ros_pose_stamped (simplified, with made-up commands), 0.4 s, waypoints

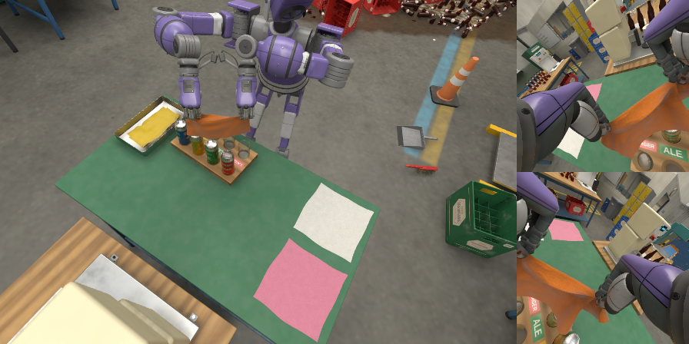R 569 -138 317, 1 0 -100, 92 40 0, 0, tips 14 35 123, 20 45 124, 4 44 124, -13 47 122. L 504 4 318, 1 0 -100, -92 -40 -1, 0, tips 16 -36 123, 17 -49 125, 5 -44 125, -13 -47 122. Base. Camera 1135 250 1035, -51 -13 -85, -35 94 6
right_pose: {position: {x: 0.5687, y: -0.1378, z: 0.3170}, orientation: {x: 0.548, y: 0.836, z: 0.000, w: 0.003}}
right_gripper: {position: 0.0000}
right_thumb: {thumb_x: 0.0137, thumb_y: 0.0350, thumb_z: 0.1231}
right_index: {index_x: 0.0201, index_y: 0.0446, index_z: 0.1236}
right_middle: {middle_x: 0.0039, middle_y: 0.0440, middle_z: 0.1236}
right_ring: {ring_x: -0.0126, ring_y: 0.0466, ring_z: 0.1220}
left_pose: {position: {x: 0.5036, y: 0.0037, z: 0.3179}, orientation: {x: -0.835, y: 0.550, z: -0.002, w: 0.004}}
left_gripper: {position: 0.0000}
left_thumb: {thumb_x: 0.0163, thumb_y: -0.0357, thumb_z: 0.1230}
left_index: {index_x: 0.0172, index_y: -0.0485, index_z: 0.1248}
left_middle: {middle_x: 0.0047, middle_y: -0.0444, middle_z: 0.1246}
left_ring: {ring_x: -0.0128, ring_y: -0.0474, ring_z: 0.1219}
base: {forward: 0.0000, left: 0.0000, turn_left: 0.000}

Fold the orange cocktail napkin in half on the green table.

right_pose: {position: {x: 0.5687, y: -0.1385, z: 0.3163}, orientation: {x: 0.551, y: 0.835, z: -0.001, w: 0.004}}
right_thumb: {thumb_x: 0.0175, thumb_y: 0.0531, thumb_z: 0.1164}
right_index: {index_x: 0.0191, index_y: 0.0344, index_z: 0.1189}
right_middle: {middle_x: 0.0051, middle_y: 0.0408, middle_z: 0.1215}
left_pose: {position: {x: 0.5037, y: 0.0034, z: 0.3175}, orientation: {x: -0.834, y: 0.552, z: 0.000, w: 0.003}}
left_thumb: {thumb_x: 0.0171, thumb_y: -0.0524, thumb_z: 0.1169}
left_index: {index_x: 0.0191, index_y: -0.0348, index_z: 0.1185}
left_middle: {middle_x: 0.0049, middle_y: -0.0402, middle_z: 0.1222}
left_ring: {ring_x: -0.0128, ring_y: -0.0473, ring_z: 0.1220}
base: {forward: -0.0325, left: -0.0735, turn_left: 0.050}
